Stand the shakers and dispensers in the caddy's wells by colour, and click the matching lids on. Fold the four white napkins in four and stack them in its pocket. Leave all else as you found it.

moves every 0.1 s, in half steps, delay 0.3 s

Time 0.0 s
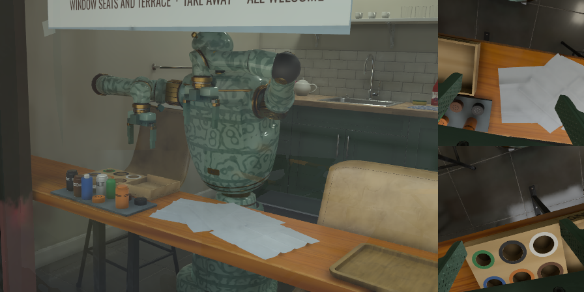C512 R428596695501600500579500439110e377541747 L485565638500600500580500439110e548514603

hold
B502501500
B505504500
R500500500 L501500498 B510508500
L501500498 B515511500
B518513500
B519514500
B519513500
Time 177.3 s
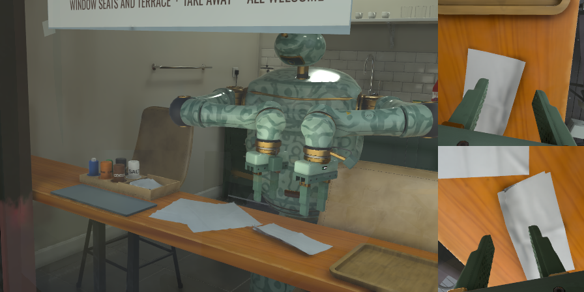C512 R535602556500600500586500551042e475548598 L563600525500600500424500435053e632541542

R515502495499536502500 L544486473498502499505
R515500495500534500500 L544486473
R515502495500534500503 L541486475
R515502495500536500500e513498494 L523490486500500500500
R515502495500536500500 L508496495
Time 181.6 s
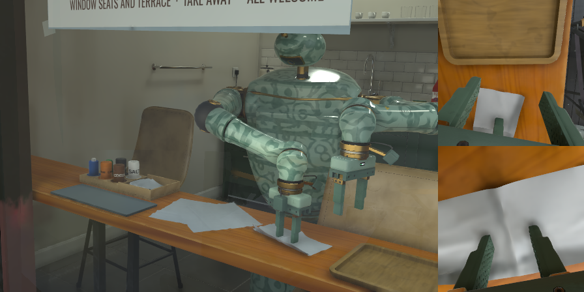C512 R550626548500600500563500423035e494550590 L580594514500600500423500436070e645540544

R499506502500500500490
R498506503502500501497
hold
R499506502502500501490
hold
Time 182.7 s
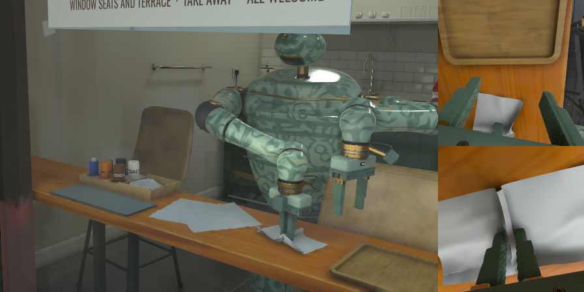C512 R550626548500600500563500423003e494550590 L580594514500600500423500436070e645540544

hold
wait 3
R499502502
R499492502
R499480502
R501468503
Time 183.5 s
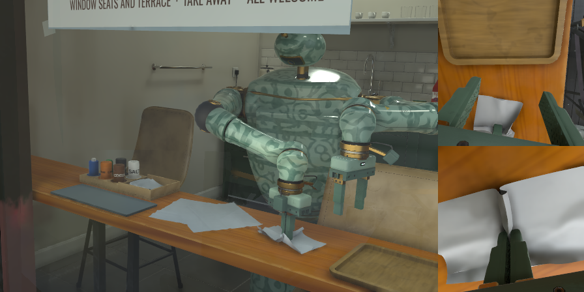C512 R550626548500600500563500423002e494550590 L580594514500600500423500436070e645540544

R501464503
R502460501
R500450500
R500446500500498500500
R499448502
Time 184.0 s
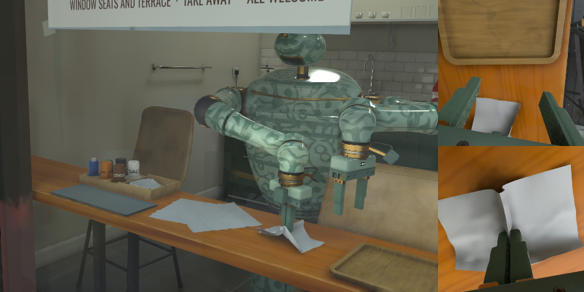C512 R550620548500600500563500422002e493547590 L580594514500600500423500437070e645540544

R502448501500500500500
R502448501
R501448503
R501452503
R502468501
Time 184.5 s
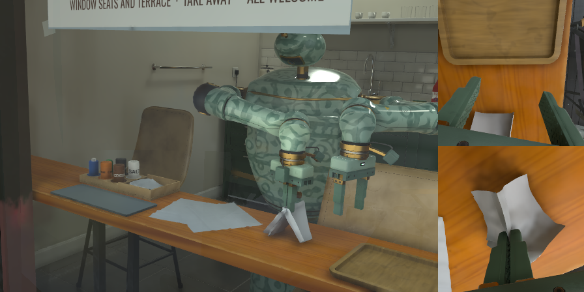C512 R550606548500600500563500423002e493538591 L580594514500600500423500436070e645540544

hold
R500498500
hold
hold
hold
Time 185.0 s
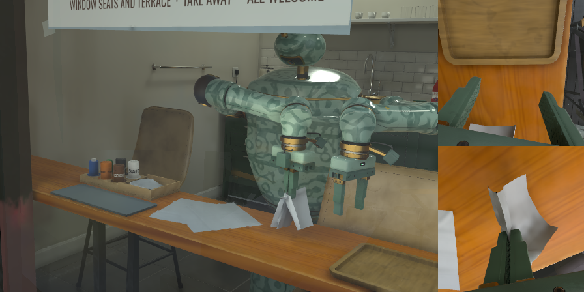C512 R550598548499600500563501423002e493532592 L580594514500600500423500436070e645540544

hold
hold
R479490515500490500500
R461480530498478499500
R452474536498476499500
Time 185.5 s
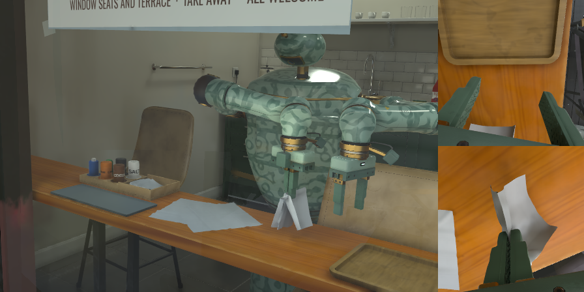C512 R550598548499600500563501423002e493532592 L580594514500600500423500436070e645540544

R452476536502476501500e446496523
R452476536502474501500
R451478538502474501500
R441484546501470498500
R432492555501464498500
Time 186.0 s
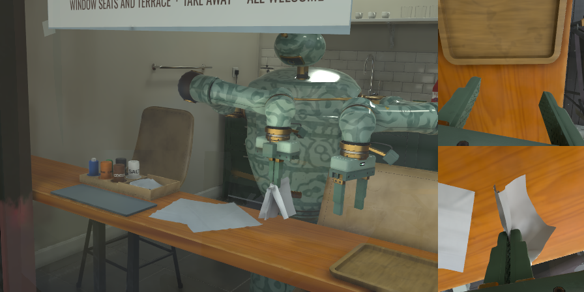C512 R539593556500600500577500436002e481530597 L580594514500600500423500436070e645540544

R427498559504462498500
R427500559504462498500
R426498560504462498500
R428498561504462498500
R428498561502462497500
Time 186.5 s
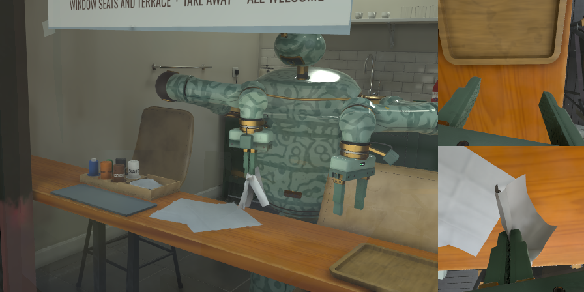C512 R522590569502600501593498462002e463531608 L580594514500600500423500437070e645540544

R429498560501462498500
R426500560503462499500e451526580
R425498562504462498500
R428498561504462498500
R428498561504460498500
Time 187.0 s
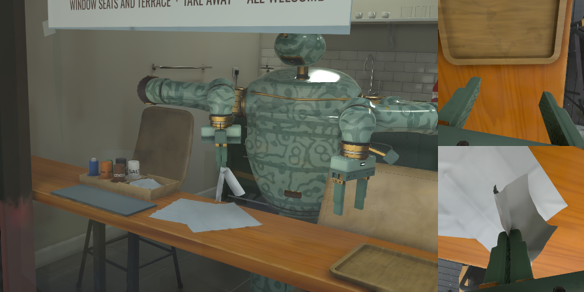C512 R501589586504600503600496500002e443538632 L580594514500600500423500437070e645540544

R428498561504460498500
R428498561503462499500
R428498561501462498500
R428500561502464497500
R437500565505468496500
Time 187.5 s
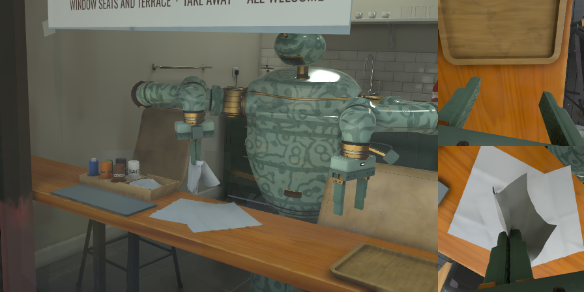C512 R483589600506600506595492532002e436542652 L580594514500600500423500436070e645540544

R449498565506472494500
R453498565506476494500
R453500565506476494500
R454500568507476492500
R455498566507476492500
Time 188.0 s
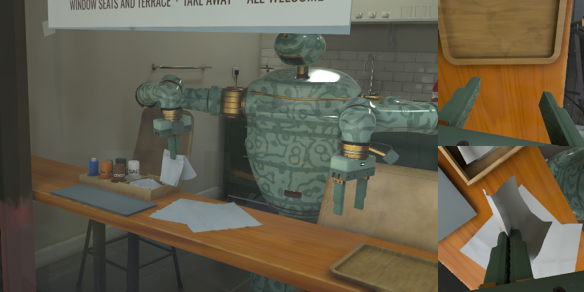C512 R465589618508599511580487559002e436545680 L580594514500600500423500436070e645540544

R453498565504476493500
R455500566504478493500
R473504568506484494500
R490506566505488496500
R498508569505490496500
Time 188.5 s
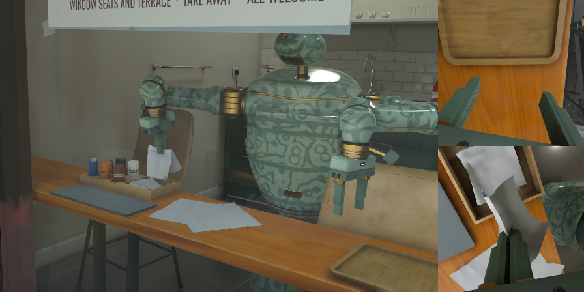C512 R453589635512598517564479574002e442545698 L580594514500600500423500436070e645540544

R500508570503490495500e539486559
R497510571503490495500e544476559
R498510564505492496500e540476550
R504522544e529486536
R508534526e518500520
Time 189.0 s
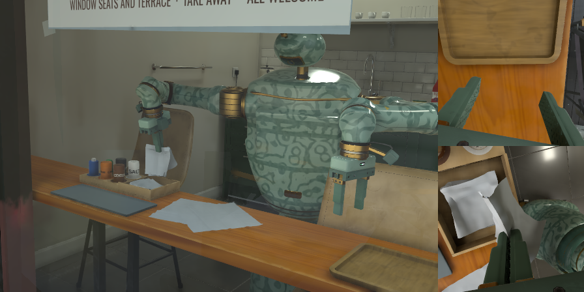C512 R451591652515597521556475579002e449544711 L580594514500600500423500436070e645540544

R505526510e508504510
hold
hold
hold
hold
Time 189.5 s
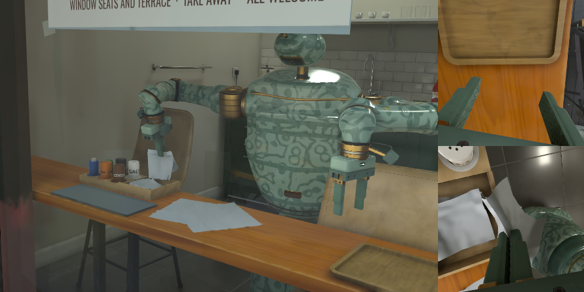C512 R452597660515596523553472580002e456542719 L580594514500600500423500436070e645540544

hold
R500498500500498500500
hold
hold
hold
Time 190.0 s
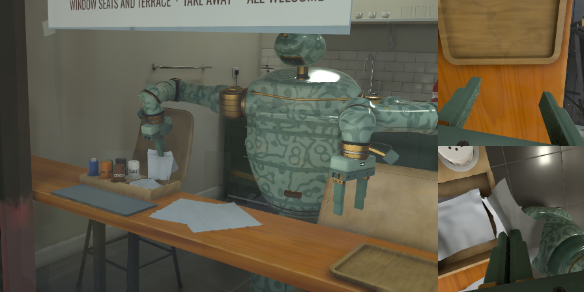C512 R452597660515596523553473580002e456542719 L580594514500600500423500436070e645540544

hold
R502500501
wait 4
R497508498
R496518495
R495524492
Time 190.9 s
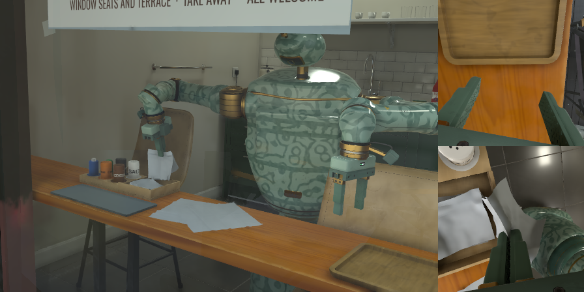C512 R452597660515596523553473580002e456542719 L580594514500600500423500436070e645540544

R494522491
R491518488
R488516481500500500500
R486516477501500498500
R485514479
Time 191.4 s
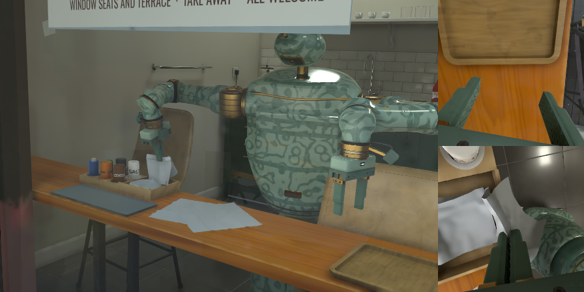C512 R451602658515596523553472580002e454543718 L580594514500600500423500436070e645540544

R485516479503500499500
R486518477504500498500
R486520477504500498500
R486520477504500498500
R486520480
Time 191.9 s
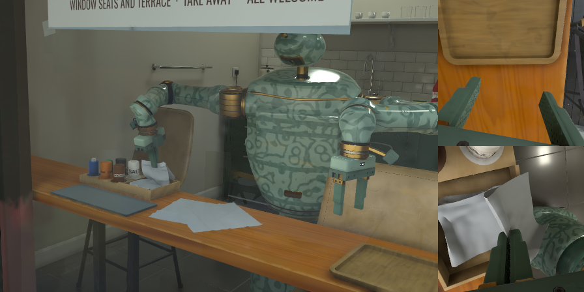C512 R447606653516596525553471580002e449544711 L580594514500600500423500436070e645540544

R486520480503500499500
R488518481504500498500
R488518481502500497500
R489516484501500498500
R491514488503500499500
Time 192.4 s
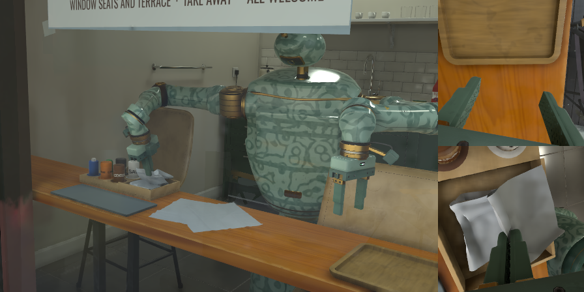C512 R443612647518594528552466579002e444546702 L580594514500600500423500436070e645540544

R493514489
R491514488501500498500
R493512489
R495510490
R494508491
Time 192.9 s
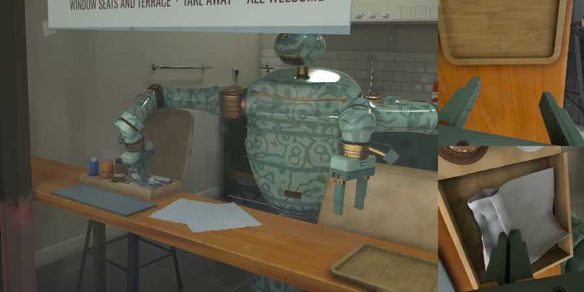C512 R440617642520593531551463577002e440547694 L580594514500600500423500436070e645540544

R494508491
hold
hold
hold
R501498503500500500515 L468500525500504500505
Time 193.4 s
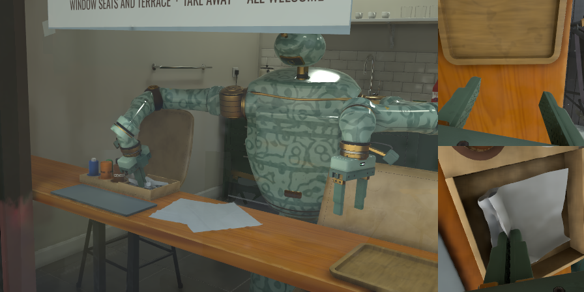C512 R438620639521593531551463577002e439548691 L580594514500600500423500436070e645540544

R501496503500500500516 L435502549500508500510
R498492499 L420502559500510500500
R498486496 L420504559500510500505
R499484495 L422504560500510500500
R498484496500500500504 L422504560500510500505
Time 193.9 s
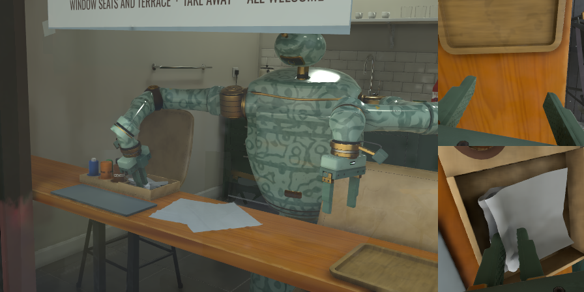C512 R438620639521593531551463577018e439548692 L571595520500600500420500439080e637540543

R496480495496500502500 L422502560500510500500
R494474491492500505500 L423504558502510501505
R495472490492500505500 L423504558502510501500e425492508
R494470494492500505517 L423504558500510500505
R493460512487500511500 L420502559499510502500
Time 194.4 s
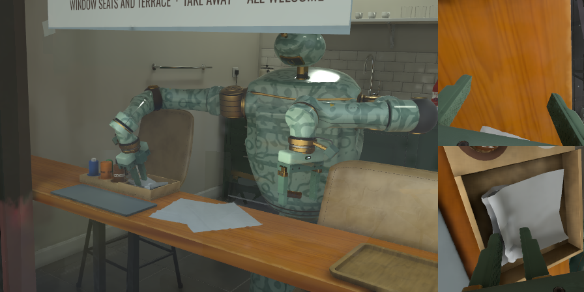C512 R437615638520594529552465578022e439548692 L549596536501600500415500447095e618539542

R495448532480500514516e531492573 L423502558499510502505
R497440543477500514500e542498584 L423502558499510502500
R498442546477500514515e547504580 L422502560499510502505
R496442545479500515500 L421504557501510503500
R497446540479500515500 L426502553501510503500
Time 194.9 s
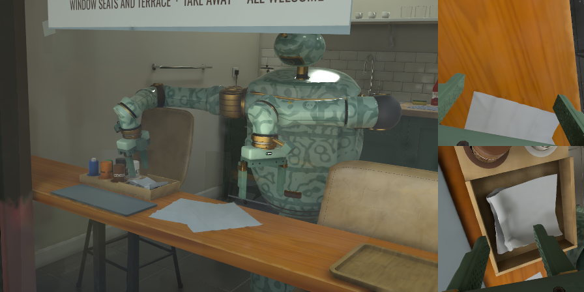C512 R435605639512598518554478581055e443546701 L529597549501600500411501455105e600538546

R501468526488500509500 L454502533
R501488510 L486500512
hold
L501498498500500500500
R500500500
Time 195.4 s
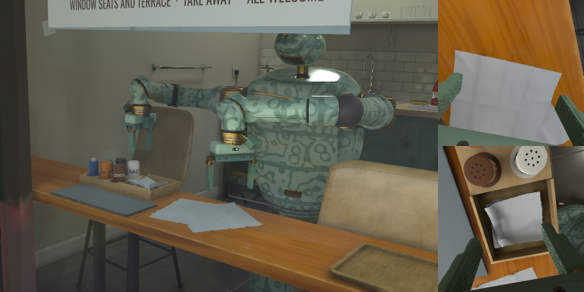C512 R434592649500600499555501583070e455547719 L510598563500600500408500462110e582539555

hold
hold
L503500499
L497518501
L490548501
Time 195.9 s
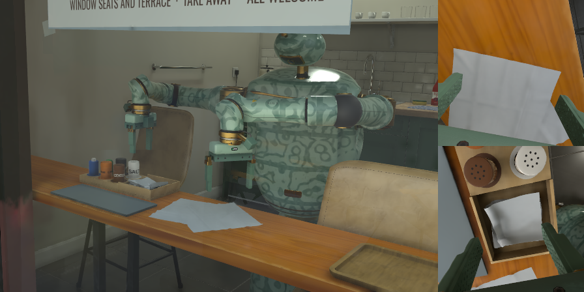C512 R434592649500600500555500583070e455547719 L510598563500600500407500462110e581539555

L483570501
L483576501
L483576501499500502500
L483576501
L486562501
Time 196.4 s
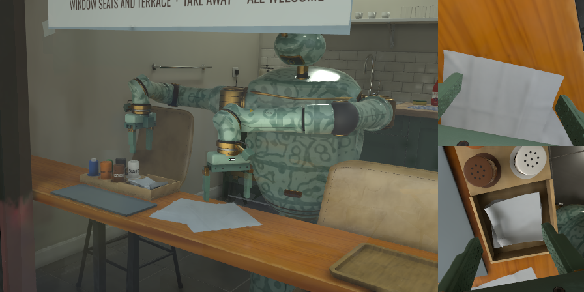C512 R434592649500600500555500583070e455547719 L508607563501600500408501462110e579545556

L493538500
L500520500
L502516501
L500512500
hold
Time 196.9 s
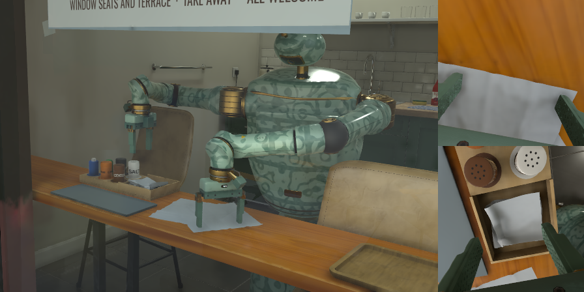C512 R434592649500600500555500583070e455547719 L505624563501600500408501462110e575557560

hold
hold
Le498478496
Le492458498
L500506500e489452503
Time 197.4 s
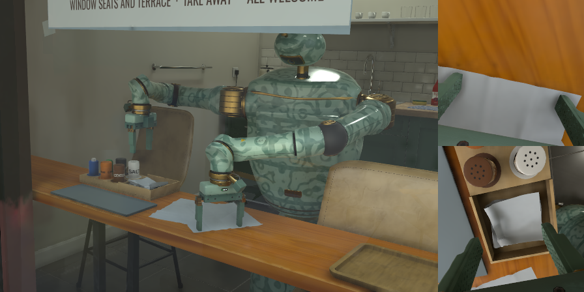C512 R434592649500600500555500583070e455547719 L505626563501600500408501462110e575558561

Le489452507
Le487456511
L501506498e489466510
Le495484504
hold
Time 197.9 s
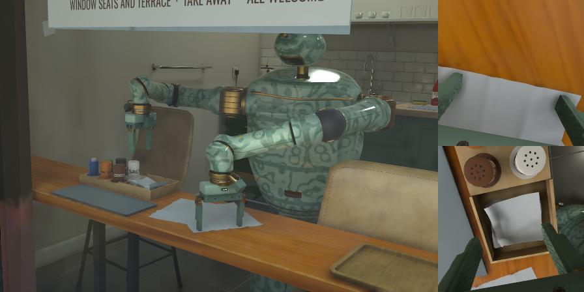C512 R434591650500600500555500583070e455547719 L505626563501600500408501462110e572548562

hold
L504506498
L512506491e515506486
L521506485e525512478
L527506479
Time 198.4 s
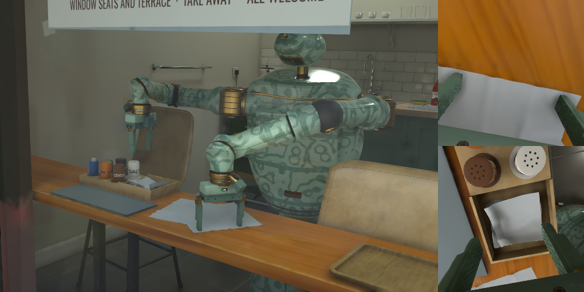C512 R434592650500600500555500583070e455547719 L505626563501600500408501462110e571543563

L527506479
L527506479
L528506477
L528506477
L527506479
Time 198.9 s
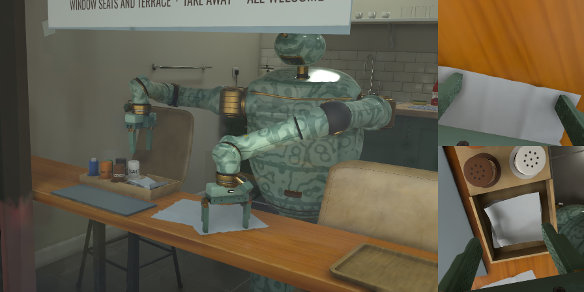C512 R434592650500600500555500583070e455547719 L509626560501600500408501462110e576544559

L527506479
L528506477
L528506477
L528506477
L527506479
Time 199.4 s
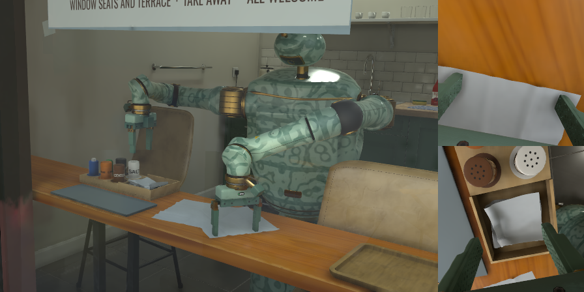C512 R434592650500600500555500583070e455547719 L516626554501600500408501462110e583543554

L527506479
L527506479
L528506477e523494488
L528506477
L528506477
